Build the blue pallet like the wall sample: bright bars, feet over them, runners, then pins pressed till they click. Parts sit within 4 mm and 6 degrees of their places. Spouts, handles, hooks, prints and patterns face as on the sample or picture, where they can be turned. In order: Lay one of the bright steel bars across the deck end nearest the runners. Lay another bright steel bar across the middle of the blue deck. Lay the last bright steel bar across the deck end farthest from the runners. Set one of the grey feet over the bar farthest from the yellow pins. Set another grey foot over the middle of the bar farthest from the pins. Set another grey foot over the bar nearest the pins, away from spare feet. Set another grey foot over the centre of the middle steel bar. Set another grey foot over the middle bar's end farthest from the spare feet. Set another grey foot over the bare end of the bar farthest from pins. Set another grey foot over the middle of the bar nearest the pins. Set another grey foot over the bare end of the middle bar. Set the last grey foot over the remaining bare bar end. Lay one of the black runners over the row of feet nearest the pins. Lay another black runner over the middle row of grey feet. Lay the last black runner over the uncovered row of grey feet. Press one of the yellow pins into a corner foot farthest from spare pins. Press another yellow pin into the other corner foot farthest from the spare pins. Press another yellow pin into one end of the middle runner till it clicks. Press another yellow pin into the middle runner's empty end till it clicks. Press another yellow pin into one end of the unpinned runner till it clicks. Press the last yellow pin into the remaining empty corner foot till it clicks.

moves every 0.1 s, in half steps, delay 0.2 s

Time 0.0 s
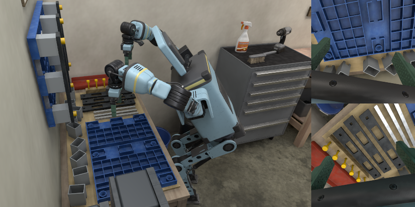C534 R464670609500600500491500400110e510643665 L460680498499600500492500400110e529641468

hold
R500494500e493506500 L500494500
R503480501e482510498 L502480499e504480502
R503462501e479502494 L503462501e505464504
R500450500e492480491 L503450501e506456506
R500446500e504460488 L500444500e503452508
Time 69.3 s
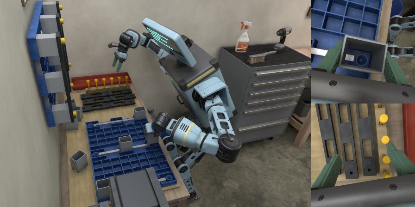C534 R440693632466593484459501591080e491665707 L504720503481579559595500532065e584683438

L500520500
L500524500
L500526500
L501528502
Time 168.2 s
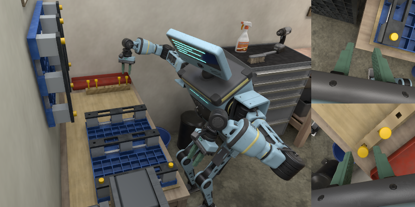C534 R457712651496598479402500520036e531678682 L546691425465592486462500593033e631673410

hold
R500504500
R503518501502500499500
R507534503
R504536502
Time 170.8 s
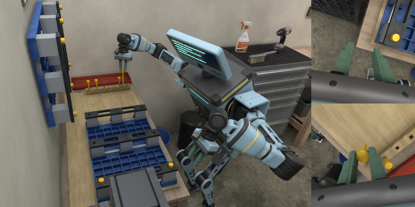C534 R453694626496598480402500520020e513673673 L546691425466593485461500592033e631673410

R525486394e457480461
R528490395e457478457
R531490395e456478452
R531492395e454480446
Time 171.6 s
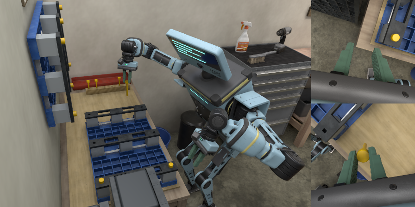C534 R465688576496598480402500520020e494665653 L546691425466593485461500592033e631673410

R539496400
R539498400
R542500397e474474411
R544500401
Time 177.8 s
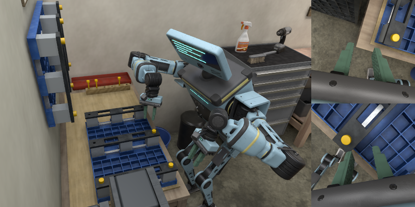C534 R498703512494597476404501526033e478658598 L546691425465593485461500592033e631672410

R436494584492512503500
R436496584493512504500e521512599
R435498582493514504500
R435500582492514503500
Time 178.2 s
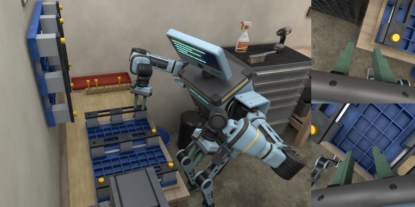C534 R484700530490595471407501536033e480661621 L546691425466593485461500592033e631672410

R435502582492512503500
R433504583493512504500
R434504585493512504500
R435504582493512504500
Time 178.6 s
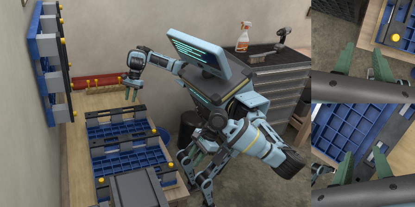C534 R470700548484593467410501545033e486666642 L546691425465593485461500592033e631672410

R435506582493514504500
R435506582493514504500
R434506585493512504500
R436508584494512506500
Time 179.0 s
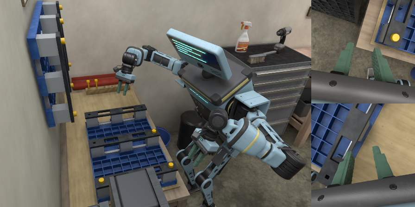C534 R455701567478591464415501553033e495670656 L546691425466593485461500592033e631672410

R436510584494514506500
R435510582493512504500
R435508582493512504500
R434510585494514506500
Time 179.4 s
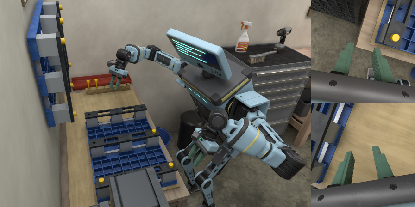C534 R443703583472588462420500560033e504673665 L546691425466593485461500592033e631672410

R434510585494514506500
R435512582494512506500
R435512582494512506500
R434514585496514508500
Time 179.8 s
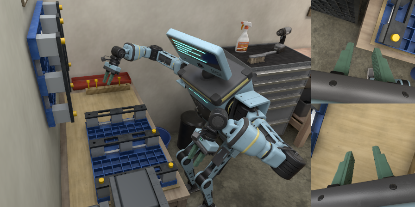C534 R426705604464585461427501568033e508674669 L546691425466593485461500592033e631672410

R436514581496512508500
R440514576494512506500
R448514566496510505500
R460514551498508504500e490496492 Le499500498
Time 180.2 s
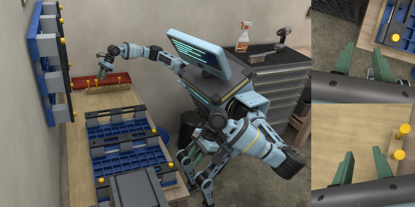C534 R414708620457582461433500574033e508675669 L546691425466593485461500592033e631672410

R478510529498506504500
R494502509
hold
hold
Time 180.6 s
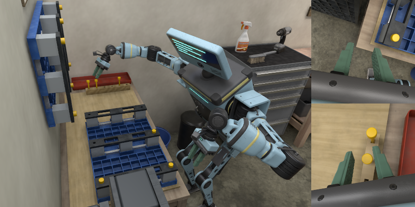C534 R403711634452579462438500578033e506675667 L546691425466593485461500592033e631672410

R502502503
R504508507502500499500
R503520505
R501532502
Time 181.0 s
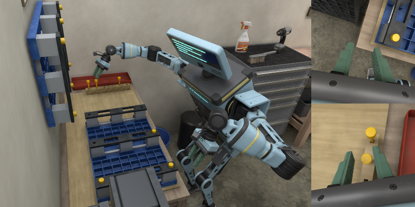C534 R404711634452579462438500579033e506675667 L546691425466593485461500592033e631672410

R500534500
R500526500
R500514500
hold
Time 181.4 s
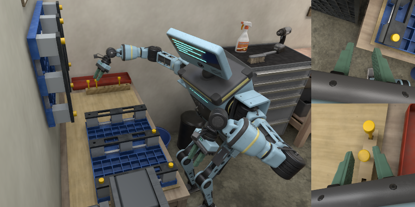C534 R404717635452579462438500579033e507676668 L546691425466593485461500592033e631672410

hold
R502500499500500500467
hold
hold
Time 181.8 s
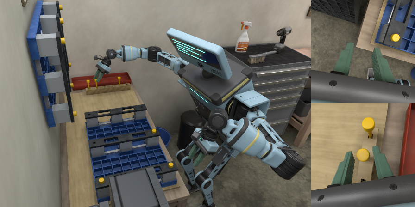C534 R404719635452579462438500579033e507676668 L546691425466593485461500592033e631672410

hold
R498494501
R498464501
R501430497
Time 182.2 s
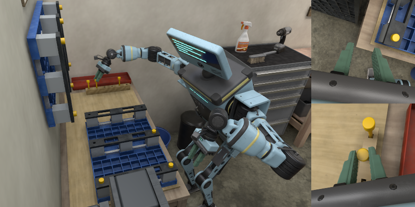C534 R404719635452579462438500579020e507676668 L546691425466593485461500592033e631672410

R504414485
R506416469
R509438438
R515462411
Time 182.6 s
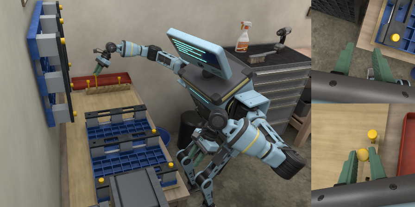C534 R405704633452579462438500579020e506674667 L546691425466593485461500592033e631672410

R519476398
R520480397
R520486397
R518488397e473490475
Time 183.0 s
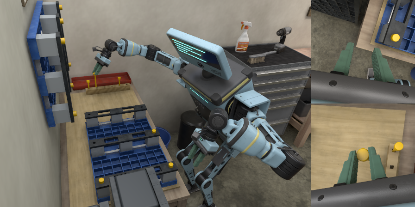C534 R408695613452579463438500579020e503673664 L546691425466593485461500592033e631672410

R518488397e469488468
R519488396e467490462
R521492395e465492458
R519490396
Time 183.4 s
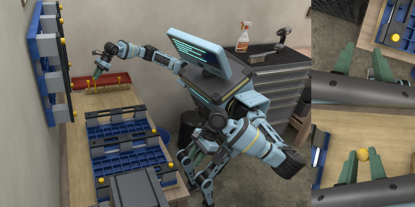C534 R412693591452579462438500579020e497671659 L546691425466593485461500592033e631672410

R519494398
R520492397
R520492397
R519492396
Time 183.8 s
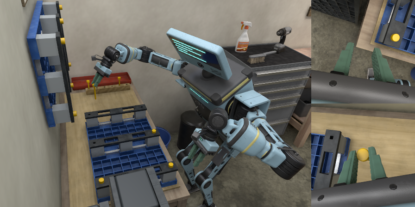C534 R416691568452579462438500579020e490670648 L546691425466593485461500592033e631672410

R518494397e469484429
R519496396e472482425
R519496396
R519496396
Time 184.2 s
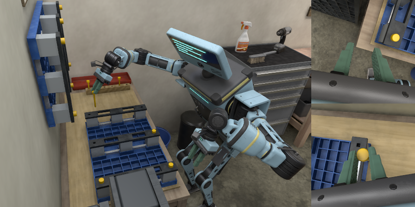C534 R420689547452579462438500579020e482667633 L546691425466593485461500592033e631672410

R520494397
R520496397
R519498396
R519500396
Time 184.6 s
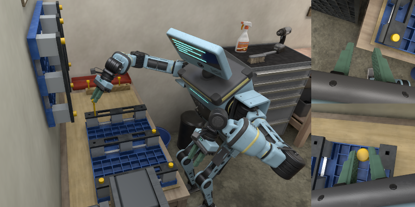C534 R425688522452579462438500579020e478665615 L546691425466593485461500592033e631672410

R519500396
R519500396e514486399
R519504398e520488400
R518506404e525496404
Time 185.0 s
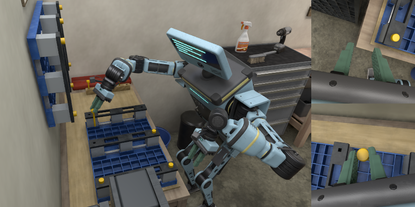C534 R429688499452579462438500579020e478663594 L546691425466593485461500592033e631672410

R516512420e526500420
R512514439
R505512468
R502504492
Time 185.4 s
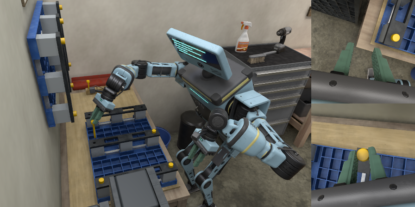C534 R433690479451579462438500579020e483662573 L546691425466593485461500592033e631672410

hold
hold
hold
hold
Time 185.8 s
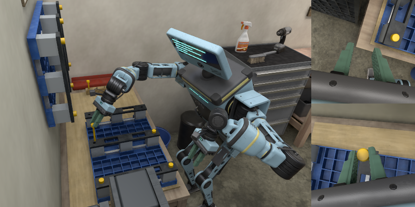C534 R433691477451579462438500579020e485662569 L546691425466593485461500592033e631672410

R496500498502500499500
R493502497503500501500
R495508496
R497516499
R498520501
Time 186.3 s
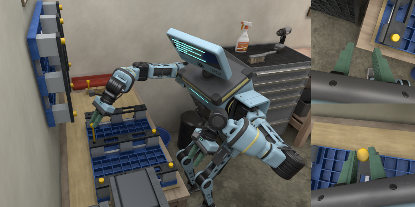C534 R433691476451579463438499578020e485662568 L546691425466593485461500592033e631672410

R498518501
hold
hold
hold
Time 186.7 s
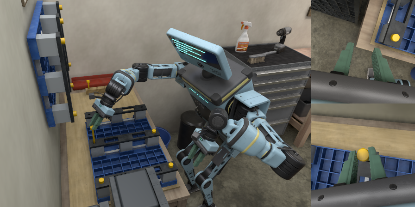C534 R432695476451579463438499578020e485664568 L546691425466593485461500592033e631672410

hold
hold
R499500503
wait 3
R500526500
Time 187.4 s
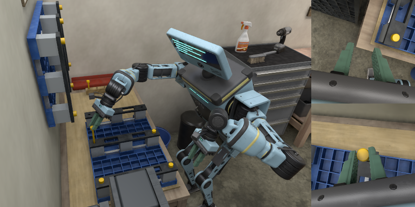C534 R432695476451579462438499578020e485664569 L546691425466593485461500592033e631672410

R500550500
R500566500
R498564501
R501558502
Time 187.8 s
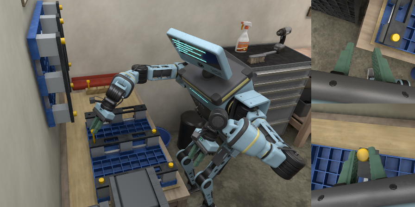C534 R432702476451579463438499578020e484667569 L546691425466593485461500592033e631672410

R500546500
R498538501
R498536501
R497536507503502501500
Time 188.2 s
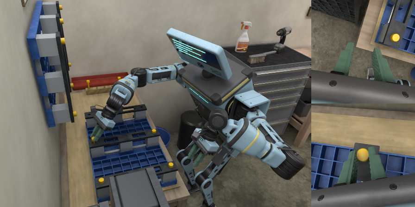C534 R432713477451579463438499578020e483673570 L546691425466593485461500592033e631672410

R497540507507502500500
R497550509509502496500
R497554509509502496500
R497556509
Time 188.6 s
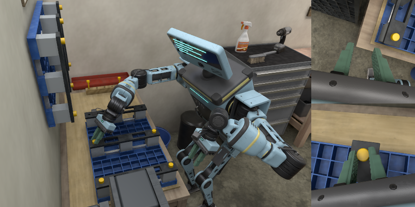C534 R433718476451578462438499578020e483676571 L546691425465593485461500592033e631672410

R497558509
hold
hold
R496528505508500494500
R495502503504500495500
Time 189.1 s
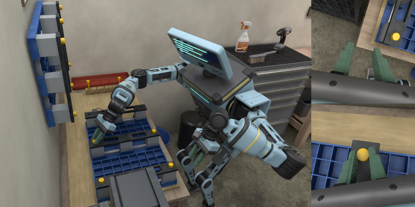C534 R433718477450577461438499578020e483676571 L547691425465593485461500592033e631672410

R496496501
hold
hold
hold
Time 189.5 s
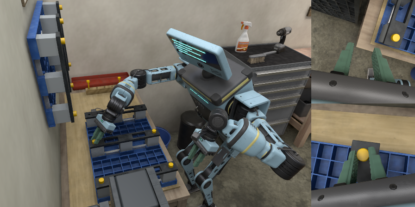C534 R432718477452579462438499578020e483676571 L546691425466593485461500592033e631672410

R498498501501500502513
R498500501500500500500
R500502500
R502500503
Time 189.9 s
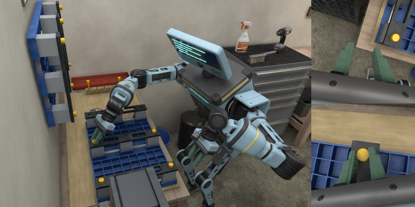C534 R432717477452579463438499578024e483676570 L546691425466593485461500592033e631672410

R509476518502504499500
R513452542502506499500
R507452572502512499500
R493468598502518499500
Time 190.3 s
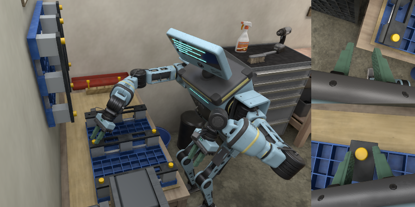C534 R433716478452580463439499579033e482675572 L546691425466593485461500592033e631672410

R482480610501520497500
R477486614501522497500e485488589
R474492612502522496500e493486587
R471494611502522496500
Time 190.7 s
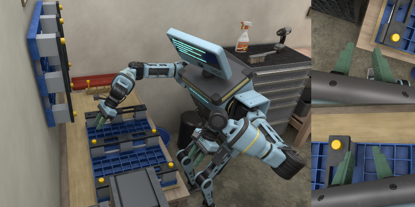C534 R433708494449580469447499585033e478670589 L546691425465593485461500592033e631672410

R469494612502522496500
R468500610502520496500
R467500609501520497500
R467500609501522497500
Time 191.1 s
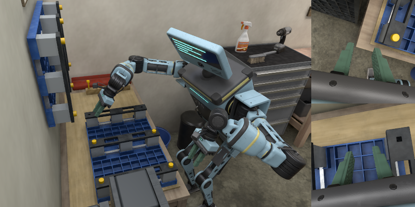C534 R426706522446582479463500593033e477669607 L546691425466593485461500592033e631672410

R467500609502522499500
R466500607502522499500e516496564
R464502608501522497500
R464502608501522497500
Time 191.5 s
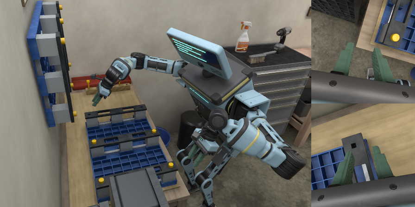C534 R419706546445582488479500598033e479670623 L546691425466593485461500592033e631672410

R464504608501522497500
R464504608501522497500
R464504608499522496500
R463506607499522496500e515496533
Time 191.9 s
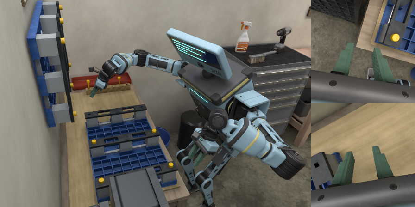C534 R411706570445584497495500600033e483670635 L546691425465593485461500592033e631672410

R463506607501520497500
R463506607502520499500
R464508604501522497500
R462508605499522498500
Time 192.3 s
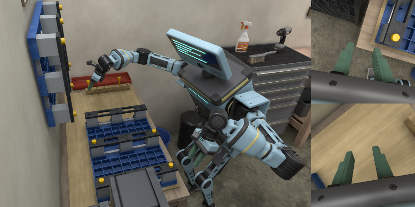C534 R404707591448585505510500600033e487670643 L546691425466593485461500592033e631673410

R464508604499522498500
R466510600499520498500
R471512582499516498500
R476512564501514497500
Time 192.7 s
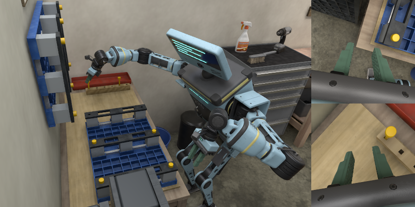C534 R395709617451586514528500596033e488672647 L546691425466593485461500592033e631673410

R486506533
R496502512501502502500
hold
hold
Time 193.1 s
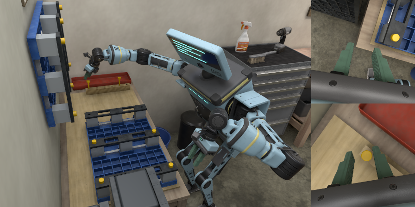C534 R390711631454587518537500593033e488672645 L546691425466593485461500592033e631673410

R502516499
R504534499
R504536502e506506508
R503528501
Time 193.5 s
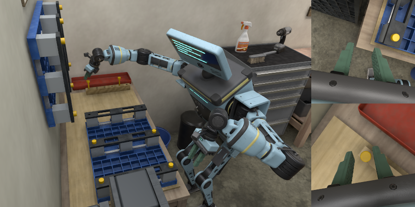C534 R390711631453586519537500593033e488673646 L546691425466593485461500592033e631673410

R502516499
hold
hold
hold
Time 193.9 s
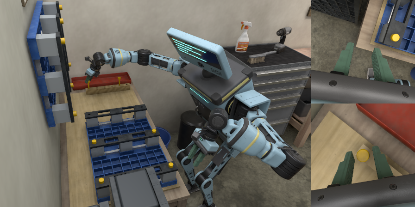C534 R391719631454587519537500593033e489674647 L546691425466593485461500592033e631672410

hold
R500500500500500500467
hold
hold
hold
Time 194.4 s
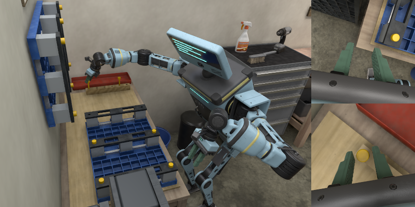C534 R391718631453587519537500593032e489674647 L546691425466593485461500592033e631672410

R500482500
R500448500
R500422493
R503412483
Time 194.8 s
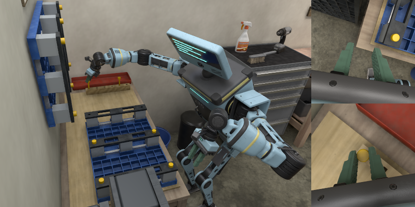C534 R391717631453587519537500593020e489674647 L546691425466593485461500592033e631672410

R509422460
R518446430
R523468408
R523478401e484484465
